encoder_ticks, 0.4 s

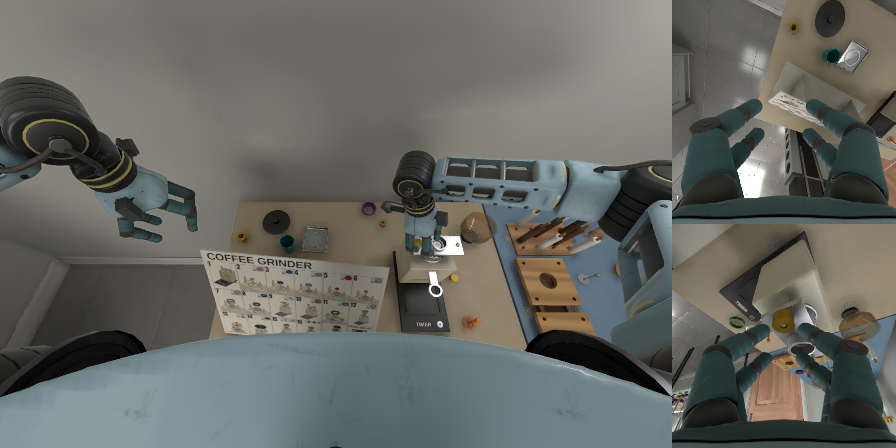R joints 74 43 -101 109 -106 97 -81, 363 -220 968, -19 -36 -91, 87 -49 1, 28, tips 18 -22 131, 19 22 131, -19 21 131, -19 -22 131. L joints 98 88 -95 137 -87 92 -20, 332 298 1125, 0 0 -100, 35 -94 0, 44, tips 19 30 131, 19 -30 131, -19 -31 131, -19 30 131. Torso joints 843. Base. Head 0 62. Camera 118 1 1524, 47 0 -88, 0 -100 0
2885,2541,901,3293,842,3156,1125,28,18,-22,131,19,22,131,-19,21,131,-19,-22,131,3162,3045,972,3606,1053,3095,1815,44,19,30,131,19,-30,131,-19,-31,131,-19,30,131,843,0,0,2048,2047,2752

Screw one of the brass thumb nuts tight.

2959,2560,752,3457,585,3087,674,28,18,-23,131,19,22,131,-19,22,131,-19,-21,131,3162,3046,972,3606,1054,3094,1815,45,19,31,131,19,-31,131,-19,-31,131,-19,31,131,843,0,0,2048,2046,2752
